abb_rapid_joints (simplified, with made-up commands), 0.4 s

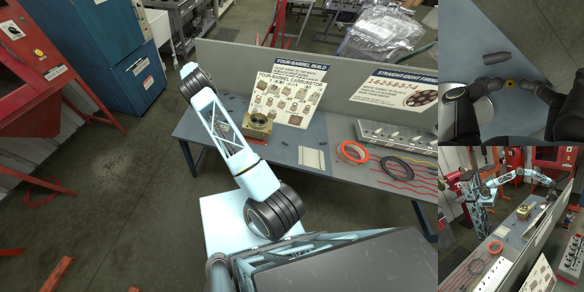R joints -22 68 -31 53 33 62 -16, 957 153 827, 4 2 -100, 98 19 5, 28, tips 0 -27 158, 30 125 157, 0 25 160, -30 124 157. Torso joints 477. Base. Camera 9 188 1615, 54 -12 -83, -22 -98 0
MoveAbsJ [-22.3,68.5,-30.8,53.4,33.1,62.5,-16.5], v10, fine, tool0;
g_MoveTo 28.3;
Set_thumb [0.0,-26.8,158.1];
Set_index [30.3,124.8,156.7];
Set_middle [0.0,24.8,160.5];
Set_ring [-30.3,124.4,157.2];
Set_torso [476.8];
Set_base [0.0,0.0,0.0];

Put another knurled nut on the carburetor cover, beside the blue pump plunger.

MoveAbsJ [-22.5,68.4,-30.9,54.0,33.2,61.6,-15.8], v10, fine, tool0;
g_MoveTo 22.9;
Set_thumb [0.0,-22.2,158.0];
Set_index [30.3,124.2,157.4];
Set_middle [0.0,20.8,160.5];
Set_ring [-30.3,125.1,157.1];
Set_base [-0.2,0.0,0.0];
